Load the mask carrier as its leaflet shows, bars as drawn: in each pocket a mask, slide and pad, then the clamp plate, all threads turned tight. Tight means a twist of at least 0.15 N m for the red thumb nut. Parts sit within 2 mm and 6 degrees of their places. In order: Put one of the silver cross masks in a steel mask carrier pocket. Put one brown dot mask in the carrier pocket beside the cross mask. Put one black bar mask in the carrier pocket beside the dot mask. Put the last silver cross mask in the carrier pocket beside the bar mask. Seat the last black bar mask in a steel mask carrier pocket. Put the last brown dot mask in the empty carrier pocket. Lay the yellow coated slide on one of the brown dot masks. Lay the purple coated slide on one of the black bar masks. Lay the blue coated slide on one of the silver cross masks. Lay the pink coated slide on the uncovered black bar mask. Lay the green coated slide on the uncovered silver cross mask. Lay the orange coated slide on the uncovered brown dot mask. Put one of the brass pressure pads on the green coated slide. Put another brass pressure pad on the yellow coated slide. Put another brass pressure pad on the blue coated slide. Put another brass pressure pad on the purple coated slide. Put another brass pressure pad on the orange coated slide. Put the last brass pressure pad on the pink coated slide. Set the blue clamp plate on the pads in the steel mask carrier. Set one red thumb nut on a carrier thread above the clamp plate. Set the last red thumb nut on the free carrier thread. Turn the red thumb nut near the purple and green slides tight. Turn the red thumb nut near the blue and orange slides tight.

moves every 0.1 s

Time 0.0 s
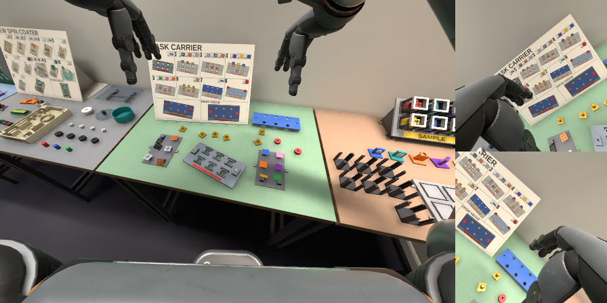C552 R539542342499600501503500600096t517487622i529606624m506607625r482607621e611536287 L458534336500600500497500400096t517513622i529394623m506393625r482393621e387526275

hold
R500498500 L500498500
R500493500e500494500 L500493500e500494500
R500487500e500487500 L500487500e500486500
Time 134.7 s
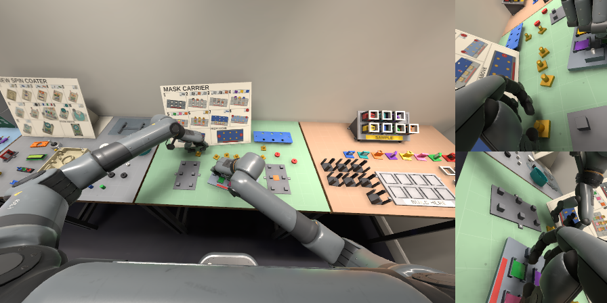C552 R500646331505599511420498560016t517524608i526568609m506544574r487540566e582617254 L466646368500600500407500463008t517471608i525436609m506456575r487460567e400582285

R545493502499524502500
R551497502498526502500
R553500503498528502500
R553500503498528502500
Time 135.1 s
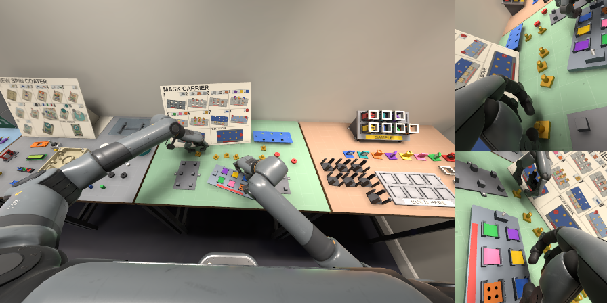C552 R524644332505600506454497589015t517524608i526568609m506544574r487540567e585618240 L466646368500600500407500463008t517471608i525436609m506456575r487460567e400582285

R553500503498528502500
R553501503498528502500
R552501503498527502500
R550502503498526502500
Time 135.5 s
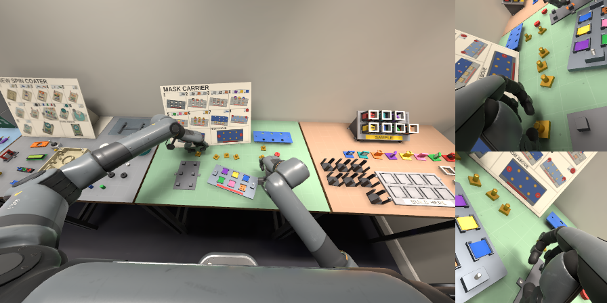C552 R545644333503600502489499599015t517524608i526568609m506544574r487540567e584619230 L466646368500600500407500463008t517471608i525436609m506456575r487460567e400582285

R542506503499522502500
R532511502499518501500
R519513501499512501500
R507512500500507500500
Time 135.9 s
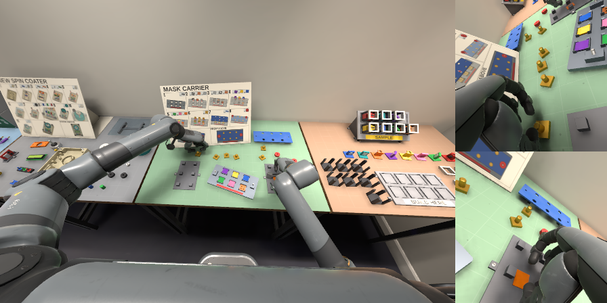C552 R559649334500600500518500598015t517524608i526568609m506544574r487540567e582619226 L466646368500600500407500463008t517471608i525436609m506456575r487460567e400582285

R501508500
R500502500500501500500
R500500500
hold
hold
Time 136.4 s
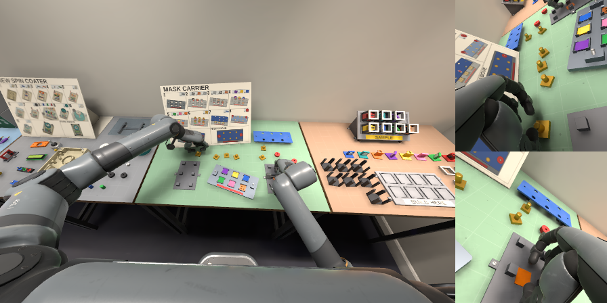C552 R560650334500600500520500598015t517524608i526568609m506544574r487540567e581620226 L466646368500600500407500463008t517471608i525436609m506456575r487460567e400582285

R499503499500501499500 L500504500500501500500
R498507499 L500508500499501500500
R499508499 L500510500499501499500
R500508500t500503500i500497500 L500510500t500497500i500503500
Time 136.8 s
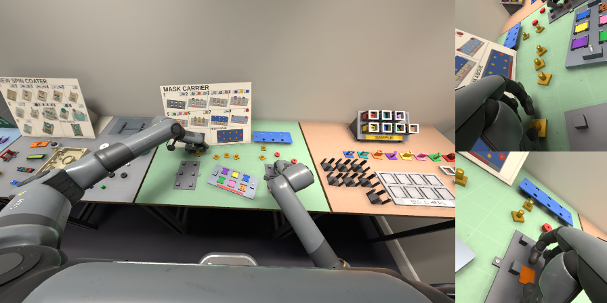C552 R559652333501600499521500598015t517524608i526568609m506544574r487540567e580620225 L466649368500600500406500465008t517471608i525436609m506456575r487460567e401583286

R500506500t500505500i499495500 L500508499t500495500i500505500
R500503500i499495500 L500504500
R500502499i499495500 L500502500i500505500
Ri499495500 Lt500498500i500505500
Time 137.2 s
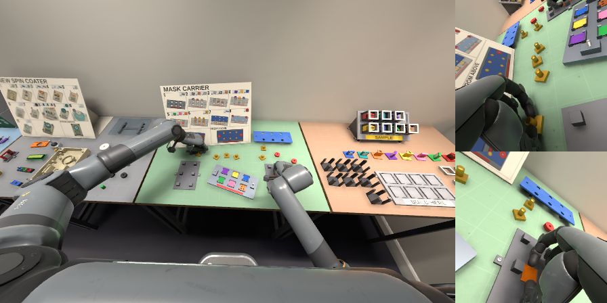C552 R559654334501600500521500598009t517528608i525564609m506544574r487540567e580620225 L466652368501600500406501465002t517467608i525441609m506456575r487460567e402584286

Rt501498499i500498499 Lt500503500i500503500
Rt501501499i500497498m500500498r500500498 Lt500501499i500501499r500500499
Rt501505498i500495497m500500497r500500497 Lt501497497i500503497m500500497r500500497
Ri500496498 Lt501494497i500504497
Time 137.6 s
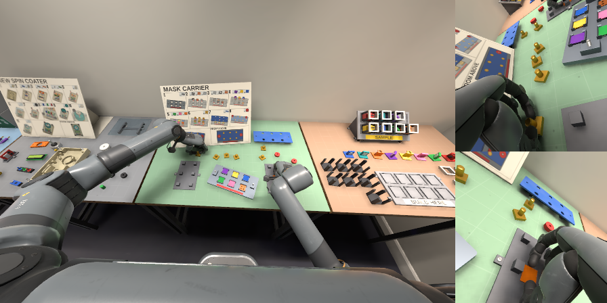C552 R559654334501600500521500598010t517527607i525563609m506544573r487540565e580620225 L466652368501600500406501465002t517468607i525443609m506456574r487460566e402584286

R500502500t500506498i499494498m500500497r500500497 Lm500500497r500500497
Rm500500497r500500497 Lt501494498i500505498m500500497r500500497
Rm500500497 Lt501495499m500500497r500500497
Rm500500497r500500497 Lm500500497r500500497
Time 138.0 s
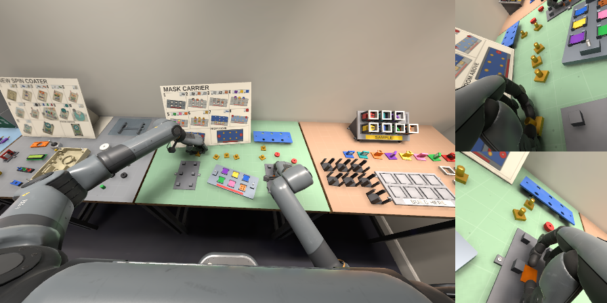C552 R559654334501600500521500598009t517528607i525563609m506544569r487540562e580620225 L466652368501600500406501465000t517466607i525444608m506456570r487460562e402584286

R500501500 Lm500500497r500500497
R500496500500497500500m500500497r500500497 Lt501495498m500500497
R498488499500493500500 Lm500500497r500499497
R489480497500485500500m500500497r500501498
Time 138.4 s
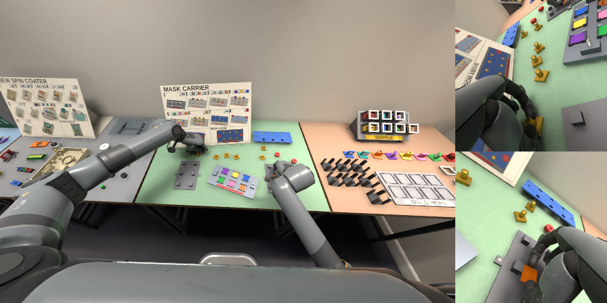C552 R559651333501600500516500599009t517528608i525563609m506544566r487540558e582619225 L466652368501600500406501465000t517466607i525444608m506456566r487459559e402584285

R479478494500477500500 Lm500500497
R469484490500471500500 Lm500499498r500499499
R461491488499468500500m500501499r500501499
R457496487499467501500
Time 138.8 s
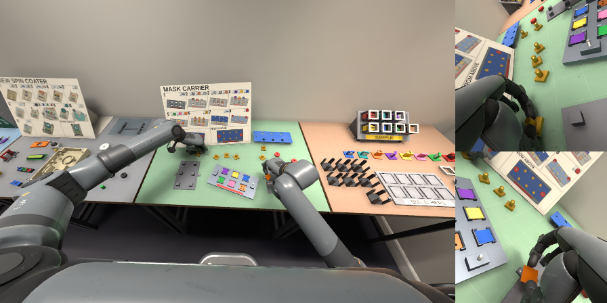C552 R546644330501600500475501597009t516528607i525563609m506544564r487542557e589617228 L466652368501600500406501465000t517466607i525444609m506455564r487458557e402584286

R456499487500467501500
R457501487500468501500
R459502487500469501500
R466505490499473501500 L500500500
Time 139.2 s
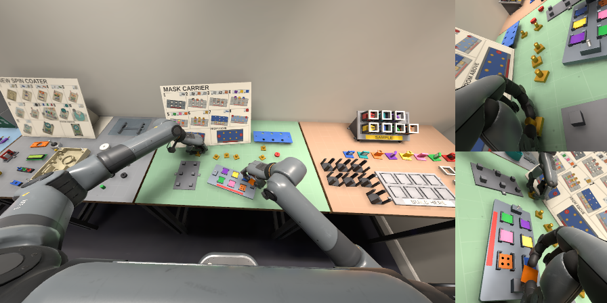C552 R527644324501600500432500574009t516528607i525563609m506545564r487542557e595614236 L466652368501600500406501465000t517466607i525444609m506455564r487458557e402584286

R474509492499479500500
R485511496500486500500
R494510499500492501500
R499506499
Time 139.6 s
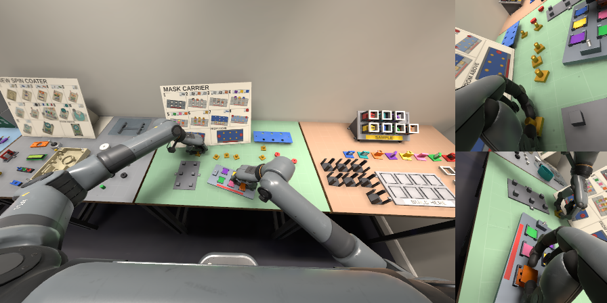C552 R520649322501600500417501556009t516528607i525563609m506545564r487542557e596613242 L466652368501600500406501465000t517466607i525444609m506455564r487458557e402584285

hold
R500501500
hold
R500500500500499500500
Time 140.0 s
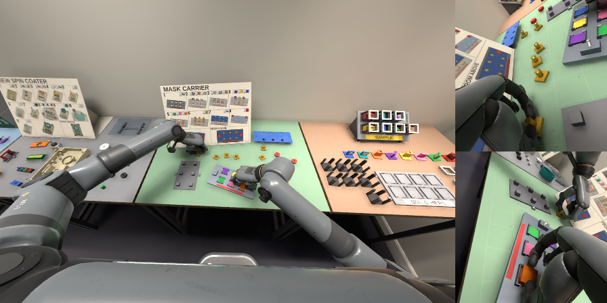C552 R519649322500600500417501556009t516528607i525563609m506545564r487542557e596613242 L466652368501600500406501465000t517466607i525444609m506455564r487458557e402584286

R500500500500498500500
R499501500500497500500
R499503500
R500504500500499500500
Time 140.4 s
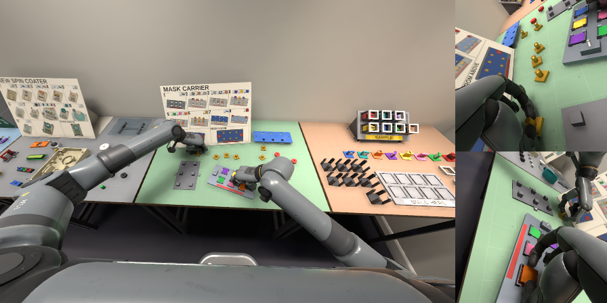C552 R519650322500600500415501553009t516528607i525563609m506545564r487542557e596613243 L466652368501600500406501465000t517466607i525444609m506455564r487458557e402584286

R500504499
R500504499
hold
R500503500
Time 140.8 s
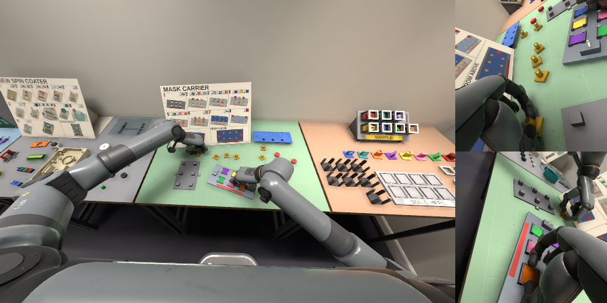C552 R519651322500600500415500552010t516528608i525563609m506545564r487542557e596613243 L466652368501600500406501465000t517466607i525444609m506455564r487458557e402584286

hold
R500501500
hold
Rt502505498i499493497r500501500
Rt502504499i500495498
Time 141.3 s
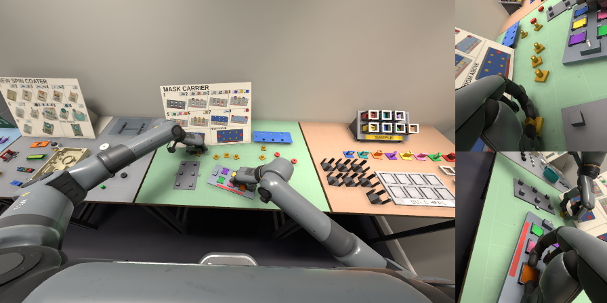C552 R519651322500600500415500553010t516528608i525563609m506545564r486542557e596613242 L466652368501600500406501465000t517466607i525444609m506455564r487458557e402584286

R500500500t501501499i500498499r500500499 Lt501495499i499506497r500499499
Rt500499500i500501500r500499500
Rt500498500i500502500
Rt499497500i500503500
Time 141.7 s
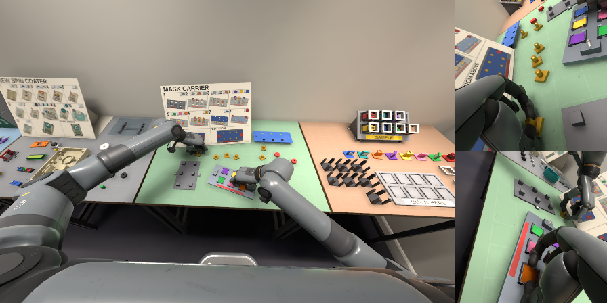C552 R519651322500600500415501552011t517527608i525563609m506545564r487542556e596613242 L466652368501600500406501465000t517466607i525444609m506455564r486457556e402584286

Ri500503500
Rt500498500i500504500m500499502r500500502
Rt501499500m500500506r500499505
Rm500500506r500500506
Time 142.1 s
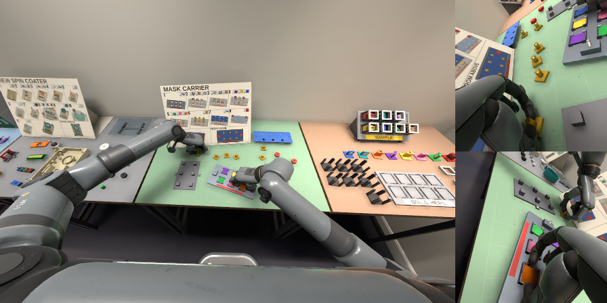C552 R519651322500600500415501552015t516524608i526568609m506544566r487542558e596613242 L466652368501600500406501465000t517466607i525444609m506455564r486457556e402584286

R500498500t501500500m500500506r500499506 L500499500
R500492501m500500505r500499505 L500493499
R502486504t501503500i500497500m500499505r500499504 L502485497500501500500
R509484516t500502499i500498499 L509479489500502500500
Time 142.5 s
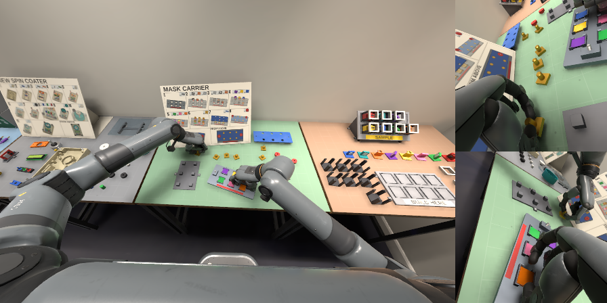C552 R519649322500600500415501553016t517524608i526568609m506544572r487540565e597612244 L466650367501600500406500465000t517466607i525444609m506455564r486457556e401583285

R516486529500501500500t501504499i500496499m500499500r500500499 L518477479500503500500
R522492539500502500500t500503500i500497500m500500501r500500501 L525484470500503500500
R525497545500502500500t500501500i500498500m500501500r500500501 L530492463500503500500
R525499547500502500500m500500501 L533498459500503500500
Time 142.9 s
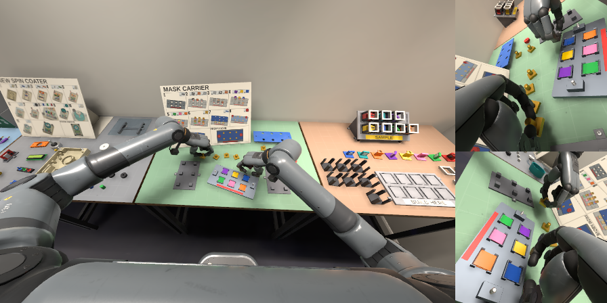C552 R528644339500600499416501554009t518528607i526564609m506544575r487540566e598609254 L477641355500600500405500469000t517466607i525444609m506455564r486457556e397582282

R525500547501502500500t500499500i500499500 L533499459500503500500e497504493
R526500546501502500500t500502499i500497499m500500499r500500499 L532500460499504500500
R526500546500502500500t500500501i500499500m500501500r500500499 L530501463499504500500
R525500546500502500500t500502500i500498500m500500499 L526504468
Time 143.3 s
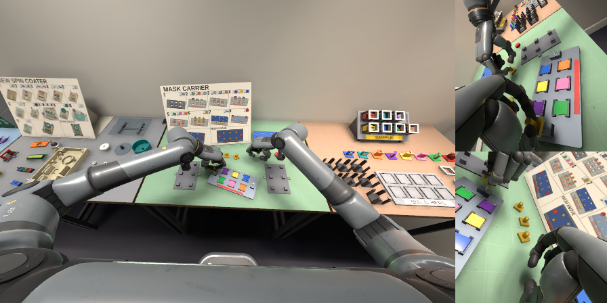C552 R540644359500600499418501557008t518529607i525562608m506544574r487540566e597604267 L490641337500600500403500474000t517466607i525444609m506455564r486457556e396585279

R523499544501502500500t500500501i500502501m500500501r500500501 L520508475500502499500
R520500538501502500500r500500501 L512510485500502499500
R516502530 L505511494
R511506519501501499500 L501507499
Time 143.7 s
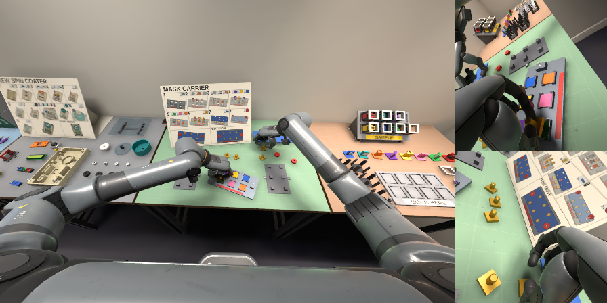C552 R549645376500600499419500558009t518529608i525564609m506544575r487540567e593598279 L496645330500600500403500476000t517466607i525444609m506455564r486457556e398589277

R505508509
R502505502
hold
R500500499
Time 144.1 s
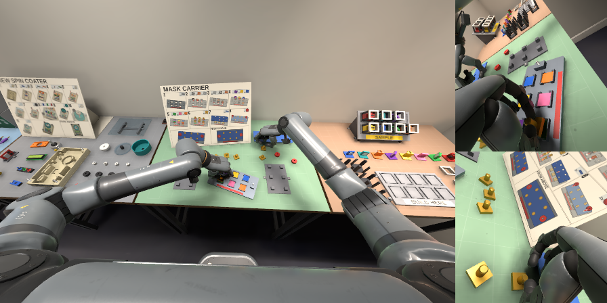C552 R550647378500600500419500559009t518529608i525564609m506544575r487540567e592598280 L496646330501600500403501476000t517466607i525444609m506455564r486457556e398589277

hold
hold
R500500500
L500501499500498501500
L499502499500495501500
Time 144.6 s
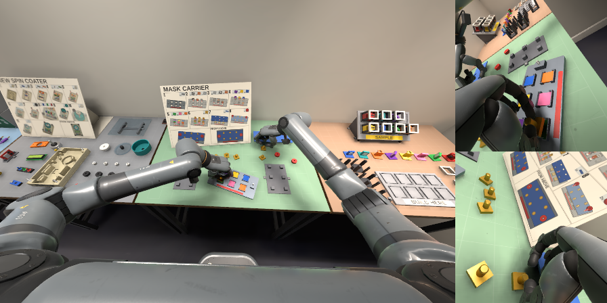C552 R550647378501600500419500559009t518529608i525564609m506544575r487540567e592598280 L496646330500600500403500475000t517466607i525444609m506455564r486457556e398589277

L499502498500494500500
L500502499
L500503500
L500503500
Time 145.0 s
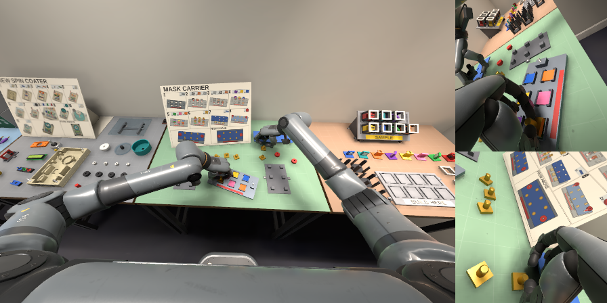C552 R550647378501600500419500559009t518529608i525564609m506544575r487540567e592598280 L496647330500600500405500470000t517466607i525444609m506455564r486457556e398591276

L500502500
hold
hold
L500501500
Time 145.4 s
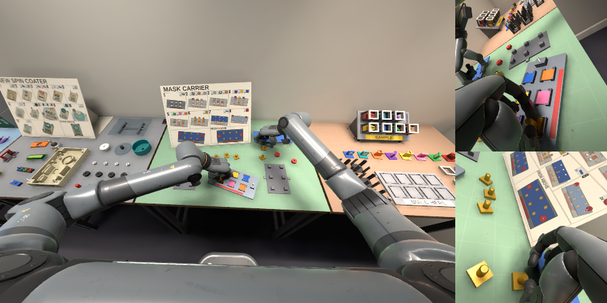C552 R550647378501600500419500559009t518529608i525564609m506544575r487540567e592598280 L496648330500600500405500470000t517466607i525444609m506455564r486457556e398591276

hold
hold
Lt502497499i500503498
Lt500499500i500501500
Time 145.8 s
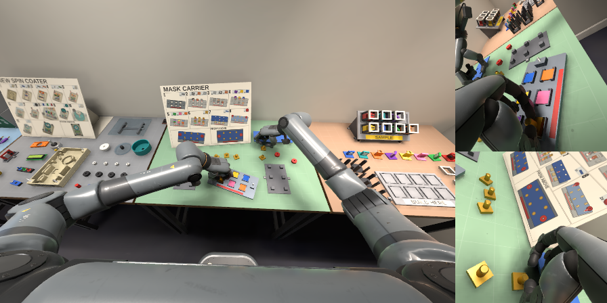C552 R550647378501600500419500559009t518529608i525564609m506544575r487540567e592598280 L496648330500600500405500470000t517466608i525444609m506455564r486457556e398591276

Lt500501500i500499500
L500500500t500502500i500498500
Lt500502500i500497500
Lt500503500i500497500
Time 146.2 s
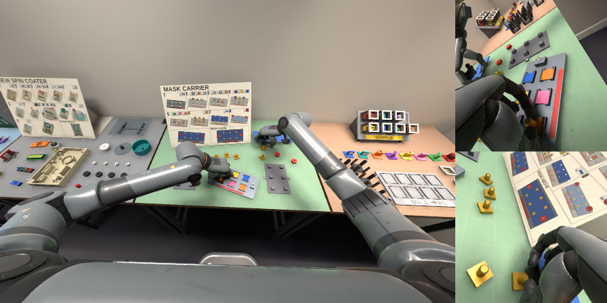C552 R550647378501600500419500559009t518529608i525564609m506544575r487540567e592598280 L496648330500600500405500470004t517469608i525442609m506455564r486457556e398591276

Lt500504500i500495500m500501504r500502504
Lt500502500m500501507r500503506
Lt501501500m500502508r500502507
L500496500m500500506r500501506
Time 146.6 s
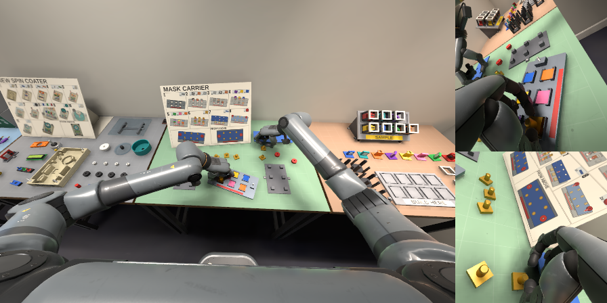C552 R550647378501600500419500559009t518529608i525564609m506544575r487540567e592598280 L496648330500600500405500470008t517471608i525437609m506457570r487460562e398591276

L500489500i500499500m500500504r500500505
L506483504500496500500m500499503
L519482512499489500500
L528486524500483500500
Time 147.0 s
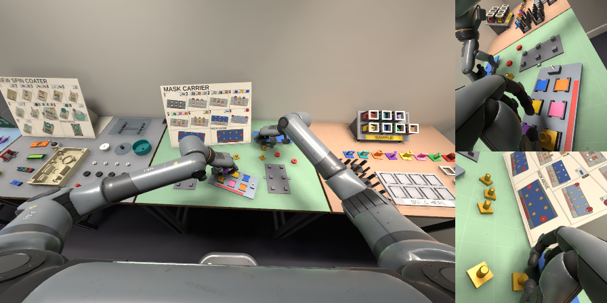C552 R550647378501600500419500559009t518529608i525564609m506544575r487540567e592598280 L502641334500600499408500460009t517471608i525436609m506456575r487460566e401592278

L530494536500480500500
L526499544500478500500
L519501549500478500500
L512503547501480500500
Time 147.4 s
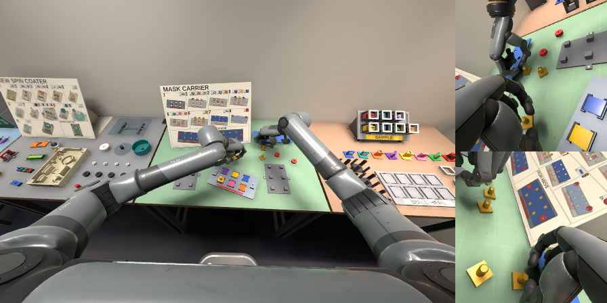C552 R550647378501600500419500559009t518529608i525564609m506544575r487540567e592598280 L511641350500600498424499435009t517471608i525436609m506456575r487460566e417597286

L508507539501484500500
L505512527501488500500
L502514514501492500500
L500511504501495501500
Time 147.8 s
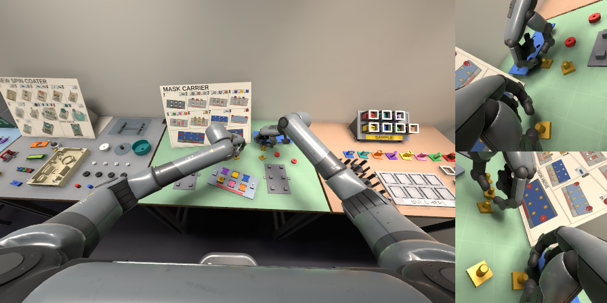C552 R550647378501600500419500559009t518529608i525564609m506544575r487540567e592598280 L513645363500600499438499421009t517471608i525436609m506456575r487460566e426599290

L500506500
L500502500
hold
hold
hold
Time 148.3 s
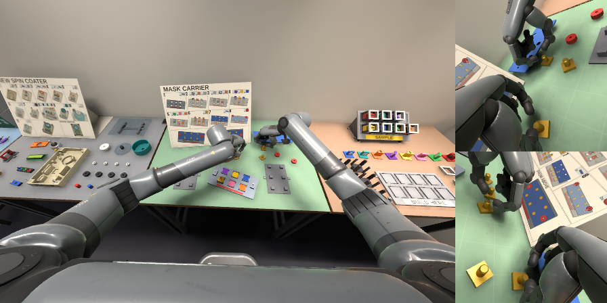C552 R550647378501600500419500559009t518529608i525564609m506544575r487540567e592598280 L514646363499600499439499421009t517471608i525436609m506456575r487460566e427600289

R500504499500501501500 L500504500500501499500
R500508499 L500508500501501499500
R500510499 L500510500
R500510500t500503500i500497500 L500510500t500497500i500503500
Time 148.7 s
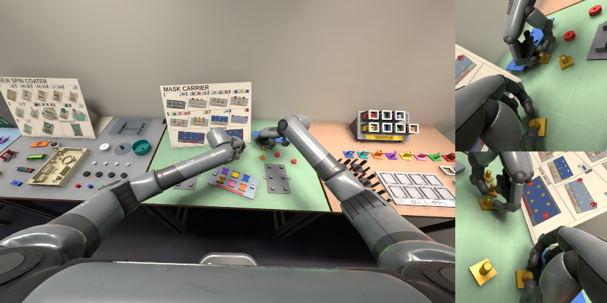C552 R550650378500600500420500560009t518529608i525564609m506544575r487540567e592599280 L514650363500600500438500421009t517471608i525436609m506456575r487460566e428601288

R500508500t500505500i500495500 L500507500t500495500i500505500
R500504500 L500504500
R500502500i500495500 Lt500497500i500505500
Rt500502500i500495500 Lt500498500i500505500
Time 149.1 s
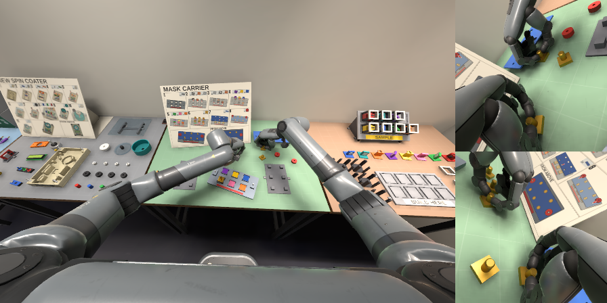C552 R550652378500600500420500560002t518533608i525558609m506544575r487540567e591599280 L514651363500600500438500421002t517467608i525442609m506456575r487460566e428602288

Rt500497500i500499500 Lt500501500i500501500
Rt500500498i500498498m500500499r500500499 Lt500500499i500501499
Rt501503497i500497497m500500497r500500497 Lt501497498i500503498m500500497r500500498
Rt501506497i500496497 Lt501495497i500505497r500500497
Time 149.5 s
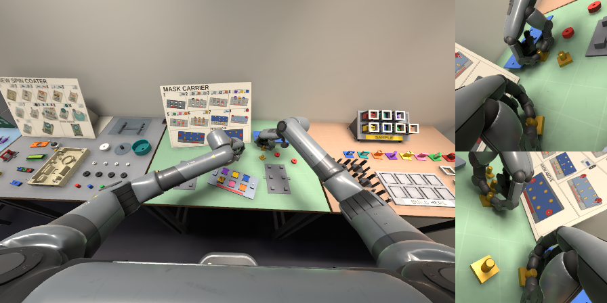C552 R550652378500600500420500560002t517532607i525557608m506544574r487540566e591599280 L514651363500600500438500421002t517467607i525443609m506456574r487460566e428602288

Rm500500497r500500497 Lm500500497
Rt500505499i499495499m500500497r500500497 Lt501494498i500506498m500500497r500500497
Ri500495498m500500497r500500497 Lm500500497r500500497
Rm500500497r500500497 L500500500m500500497
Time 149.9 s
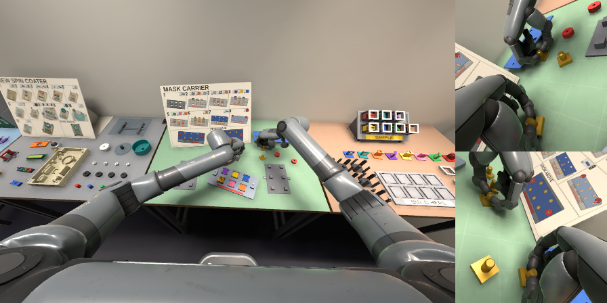C552 R550652378500600500420500560000t517534607i525556609m506544570r487540562e591599280 L514651363500600500438500421000t517466607i525444609m506456570r487460562e428601288

Rt501506498i499494497m500500497r500500497 L500499500500501499500m500500497r500500497
Rm500500497 L500493499500503500500i500505497m500500497
Rm500500497r500501497 L499487496500507500500e491491506
L499482484500515500500m500500497r500499498
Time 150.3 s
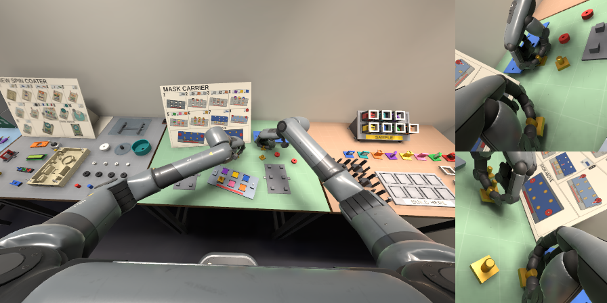C552 R550652378500600500420500560000t517534607i525556609m506544566r487541558e591599279 L513648362501600500432501427000t517466607i525444609m506456566r487460559e426600289

Rt502506498m500500497 L499482471500522500500
Rm500501498r500501499 L498488460500526500500
R500500499 L497495455499528500500m500499498r500499498
L498500459499526500500
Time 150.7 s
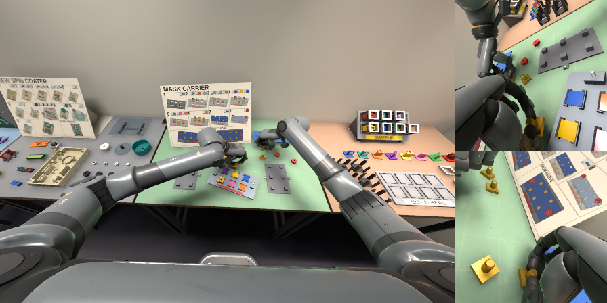C552 R550652378500600500420500560000t517534607i525556609m506545564r487542557e591599280 L512643345500600500409501459000t517466607i525444609m506455564r487458557e415595288

L499502467499521500500
L499506479499514500500
L500508490500507500500
L500506496500503500500
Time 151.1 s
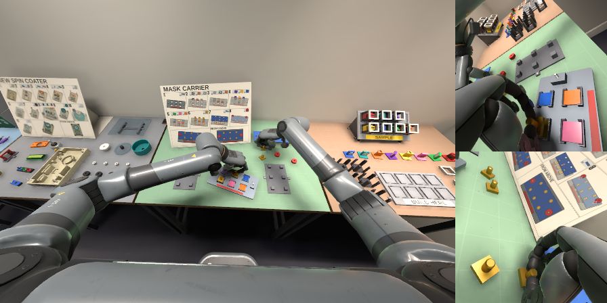C552 R550652378500600500420500560000t517534607i525556609m506545564r487542557e591599279 L512646337501600501403501476000t517466607i525444609m506455563r486458556e411593287

hold
L500500500499500500500
hold
hold
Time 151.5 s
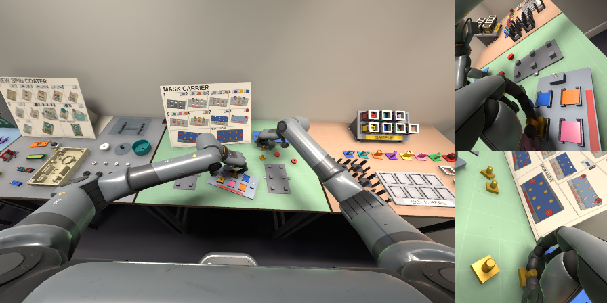C552 R550652378500600500420500560000t517534607i525556609m506545564r487542557e591599279 L512646337501600500403501476000t517466607i525444609m506455563r486458556e412593287

L500500500500499500500
L499501500500499501500
L499502500
L500503500
